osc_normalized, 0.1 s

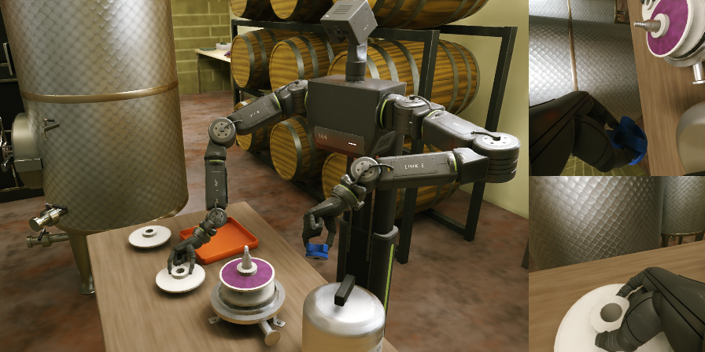R 630 -211 42, 54 50 -68, 67 -74 0, 32, tips 12 9 105, 12 70 105, 5 38 52, -9 36 47, -18 35 43. L 568 263 303, 58 39 -71, -56 83 0, 14, tips 13 -20 104, 13 -54 105, 5 -38 53, -9 -36 47, -19 -35 43. Camera 1203 744 802, -65 -66 -38, -71 71 -1

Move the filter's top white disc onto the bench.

[0.000, 0.003, 0.006, 0.000, 0.000, 0.000, 0.16, 0.000, 0.000, 0.000, 0.000, 0.000, 0.000, 0.000, 0.000, 0.000, 0.000, 0.000, 0.000, 0.000, 0.000, 0.000, 0.000, 0.000, 0.000, 0.000, 0.000, 0.000, 1.00, 0.000, 0.000, 0.000, 0.000, 0.000, 0.000, 0.000, 0.000, 0.000, 0.000, 0.000, 0.000, 0.000, 0.000, 0.000]
